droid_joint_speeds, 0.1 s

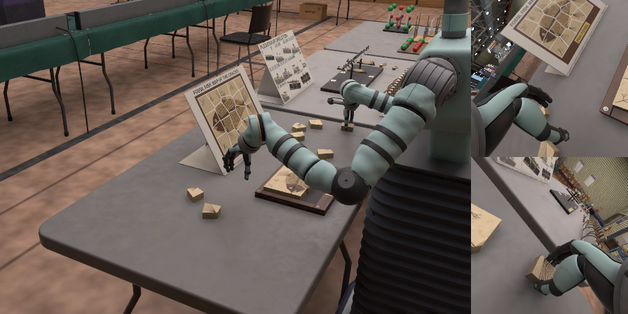R joints 8 24 1 104 32 -128 127, 394 -435 23, 0 0 -100, 11 -99 0, 35, tips 13 16 104, 18 63 105, 3 64 105. L joints 23 41 -8 100 68 -83 24, 521 303 103, 0 0 -100, -94 34 -1, 56, tips 13 -5 105, 18 -73 105, 3 -74 106. Torso joints 253. Base. Camera -55 1443 771, 41 -80 -44, -88 -47 2

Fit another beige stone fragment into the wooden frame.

[0.01, -0.05, 0.10, 0.16, 0.06, -0.19, -0.07, 0.75, 0.000, 0.000, 0.000, 0.000, 0.000, 0.000, 0.000, 0.000, 0.000, 0.00, 0.00, 0.00, 0.00, 0.00, 0.00, 0.00, 0.31, 0.000, 0.000, 0.000, 0.000, 0.000, 0.000, 0.000, 0.000, 0.000, 0.000, 0.000, 0.000, 0.00]
